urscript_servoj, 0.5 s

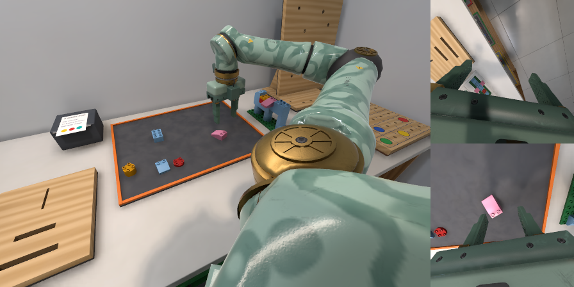R joints 97 116 -70 110 -121 115 -3, 327 -589 79, -1 -1 -100, -64 -77 1, 58. L joints 151 29 -100 98 163 -116 106, 510 110 236, 1 0 -100, 0 100 0, 110. Torso joints 112. Base. Head -73 39. Camera 207 -82 389, 23 -74 -64, -96 -29 0
servoj([1.6928, 2.0305, -1.2277, 1.9251, -2.1083, 2.0123, -0.0594]) # right
rq_move(121) # right
servoj([2.6332, 0.4996, -1.7485, 1.7079, 2.8513, -2.0232, 1.8560]) # left
rq_move(0) # left
set_torso([0.112])
set_base([0.000, 0.000, 0.0000])
set_head([-1.2728, 0.6882])

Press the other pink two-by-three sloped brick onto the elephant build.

servoj([1.6666, 1.9860, -1.2899, 1.9662, -2.0687, 1.8742, -0.2343]) # right
set_base([0.000, 0.000, 0.0001])
